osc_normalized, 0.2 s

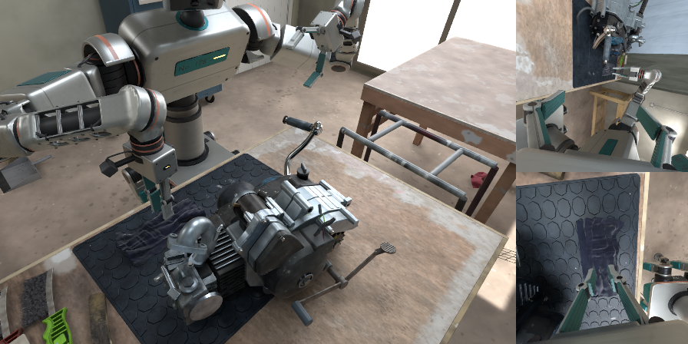R 542 -387 70, 0 0 -100, -99 -16 0, 28. L 500 126 259, 4 -86 -52, -11 -52 85, 144. Camera 1092 -624 654, -54 55 -64, 69 72 3

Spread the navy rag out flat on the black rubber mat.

[-0.018, -0.018, -0.005, 0.000, 0.001, 0.223, 0.46, 0.000, 0.000, 0.000, 0.000, 0.000, 0.000, -1.00]
